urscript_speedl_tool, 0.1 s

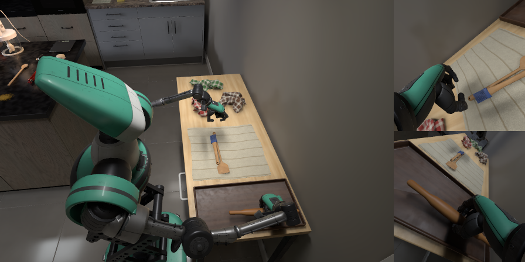R 290 955 474, 0 100 0, -12 0 99, 23, tips 16 27 124, 20 65 125, 4 65 125, -13 64 121, -28 61 109. L 110 874 957, -1 100 -1, -100 -1 -10, 19, tips 17 -23 106, 17 -71 107, 7 -43 74, -10 -40 66, -21 -39 59. Base. Camera 1863, 0 70 71, 100 0 0

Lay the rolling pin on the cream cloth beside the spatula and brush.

speedl(in_tool([0.020, 0.009, -0.082, -0.01, -0.02, 0.20]), a=5) # right
rq_move(233) # right
set_thumb([0.000, 0.000, 0.000]) # right
set_index([0.000, 0.000, 0.000]) # right
set_middle([0.000, 0.000, 0.000]) # right
set_ring([0.000, 0.000, 0.000]) # right
set_little([0.000, 0.000, 0.000]) # right
speedl(in_tool([0.000, 0.000, 0.000, 0.00, 0.00, 0.00]), a=5) # left
rq_move(205) # left
set_thumb([0.000, 0.000, 0.000]) # left
set_index([0.000, 0.000, 0.000]) # left
set_middle([0.000, 0.000, 0.000]) # left
set_ring([0.000, 0.000, 0.000]) # left
set_little([0.000, 0.000, 0.000]) # left
set_base([0.000, 0.000, 0.00])
